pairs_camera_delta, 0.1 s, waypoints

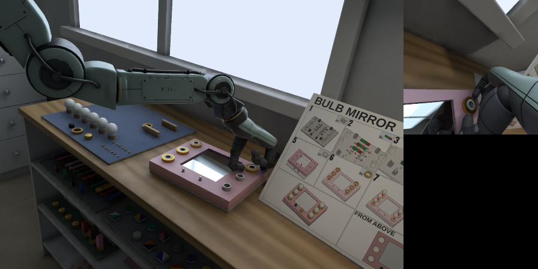R 136 100 899, -6 94 32, 97 -2 23, 27, tips 22 25 129, 22 88 131, 8 54 83, -14 49 75. Base. Camera 498, 9 -90 -43

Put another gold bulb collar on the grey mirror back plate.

position x=-7 y=-21 z=+0 rotation rx=+0.5 ry=-0.1 rz=+0.2 grip=+1 thumb thumb_x=+0 thumb_y=-1 thumb_z=+0 index index_x=+0 index_y=+0 index_z=+0 middle middle_x=+0 middle_y=-1 middle_z=+6 ring ring_x=+0 ring_y=+0 ring_z=+4 | base forward=+0 left=+0 turn_left=+0.0
